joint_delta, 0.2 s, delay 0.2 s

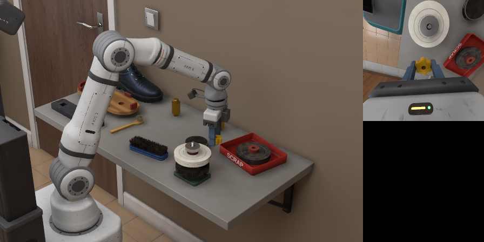R joints 17 17 103 -1 61 -130, 530 -149 188, 0 -1 -100, 92 38 -1, 39. Torso joints 418. Base. Camera -728 -1241 1169, 62 62 -48, 71 -71 1

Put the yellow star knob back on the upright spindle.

R422469546502486226490
